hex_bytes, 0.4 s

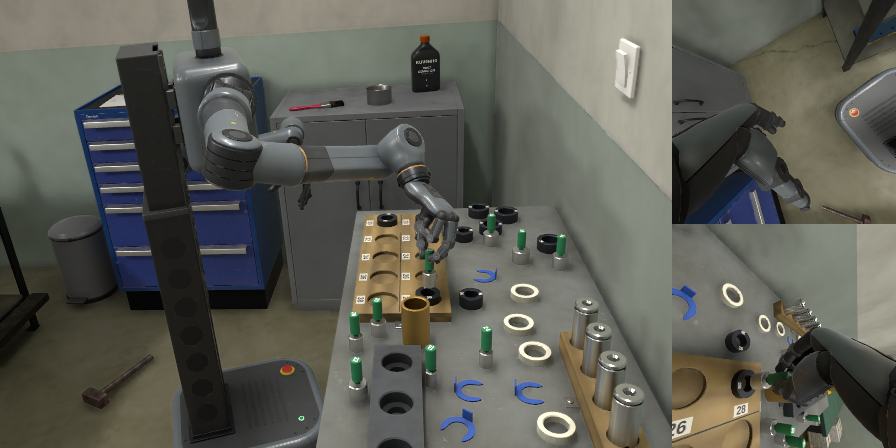R 138 575 1071, -26 90 -34, 74 -4 -67, 9, tips 17 33 123, 25 59 125, 6 58 124, -14 43 56. L -217 767 1884, -63 78 -7, -75 -62 -24, 96, tips 17 13 122, 29 -106 123, 6 -107 125, -18 -107 121. Base. Camera 1543, -3 42 91, 100 8 0

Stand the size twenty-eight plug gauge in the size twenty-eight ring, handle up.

7FA7FB85E81A811827FFF800800800800800800800800800800800800800800800800800800000800800800800800800800800800800800800800800800
